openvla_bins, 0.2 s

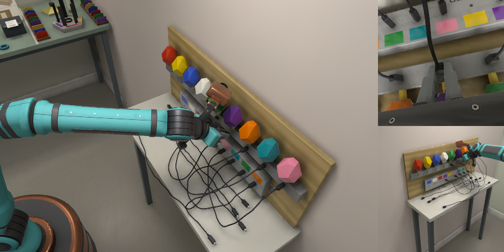R 117 28 990, 65 14 75, -54 -61 58, 11. Camera 1761, 0 -69 -72

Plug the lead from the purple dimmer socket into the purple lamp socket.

132 126 130 128 128 128 1
